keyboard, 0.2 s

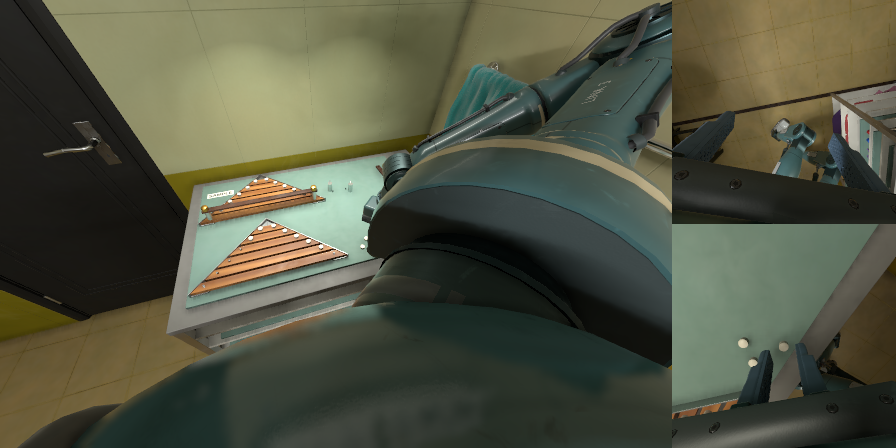R 118 457 344, 0 100 0, 86 0 -51, 28. L -486 265 -246, -1 100 0, 13 0 99, 110. Base. Head -51 48. Camera 503, 0 75 67, 100 0 0

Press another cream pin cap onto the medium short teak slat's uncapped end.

R> f15
